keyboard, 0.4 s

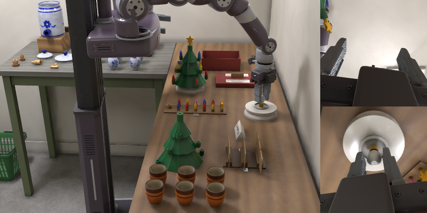R 392 731 1617, 0 100 0, -83 0 -55, 33. L 13 539 2076, 97 7 -25, 26 -32 91, 94. Base. Camera 805, -1 42 91, 100 3 0

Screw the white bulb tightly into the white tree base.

R> q46
